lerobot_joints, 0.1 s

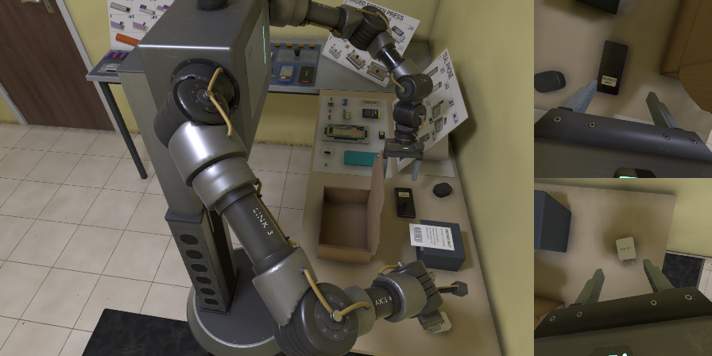R joints 52 45 -81 85 -39 -25 -89, 574 -282 88, 40 17 -90, 36 -93 -2, 69. L joints 68 27 -101 76 -49 0 -132, 542 169 86, 1 -36 -93, -100 -4 0, 87. Torso joints 932. Base. Camera 296 -702 981, -15 67 -73, 99 16 -5
{"right_j1.pos": 51.9, "right_j2.pos": 44.8, "right_j3.pos": -81.0, "right_j4.pos": 85.5, "right_j5.pos": -39.4, "right_j6.pos": -25.4, "right_j7.pos": -89.0, "right_grip.pos": 63, "left_j1.pos": 67.9, "left_j2.pos": 27.0, "left_j3.pos": -101.4, "left_j4.pos": 75.9, "left_j5.pos": -48.9, "left_j6.pos": -0.5, "left_j7.pos": -132.0, "left_grip.pos": 79, "t1.pos": 932.4, "forward.pos": 0.0, "left.pos": 0.0, "turn_left.pos": 0.0}

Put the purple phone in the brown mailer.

{"right_j1.pos": 53.7, "right_j2.pos": 40.2, "right_j3.pos": -81.7, "right_j4.pos": 76.9, "right_j5.pos": -40.4, "right_j6.pos": -23.0, "right_j7.pos": -91.7, "right_grip.pos": 63, "left_j1.pos": 68.1, "left_j2.pos": 21.2, "left_j3.pos": -102.4, "left_j4.pos": 66.0, "left_j5.pos": -48.7, "left_j6.pos": 3.3, "left_j7.pos": -135.1, "left_grip.pos": 79, "t1.pos": 932.4, "forward.pos": 0.1, "left.pos": 0.0, "turn_left.pos": 0.0}
